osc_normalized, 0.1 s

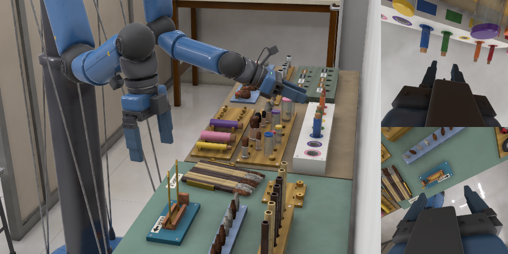R 519 -390 200, 12 0 -99, 0 -100 0, 94. L 591 227 133, 82 41 -40, -45 89 0, 38. Base. Camera 1201 -1242 704, -52 76 -39, 83 56 -2

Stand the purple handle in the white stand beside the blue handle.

[0.000, 0.000, 0.000, 0.000, 0.000, 0.000, -1.00, -0.060, -0.016, -0.012, -0.053, 0.100, -0.010, 0.20, 0.000, 0.000, 0.000]
